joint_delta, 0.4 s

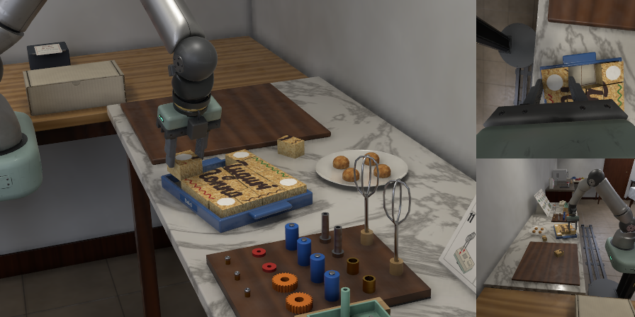R joints 4 38 -41 112 40 63 9, 405 -211 871, -7 33 -94, 98 20 0, 51. Torso joints 488. Base. Camera 112 -1574 1441, 26 89 -38, 95 -30 -5

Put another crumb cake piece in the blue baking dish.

R512518514503515482485499 B500500500
